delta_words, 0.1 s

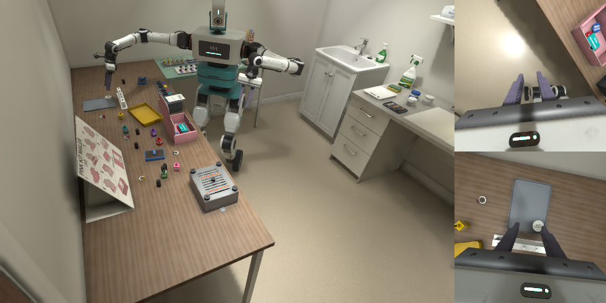R -756 836 1636, -27 95 -14, -45 0 89, 59. L 133 762 1354, -17 98 -10, -98 -16 11, 36. Base. Camera 953, 3 64 77, 100 -5 0

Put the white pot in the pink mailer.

R left 16 down 25 away 19 tipaway 0 L right 0 B500500500
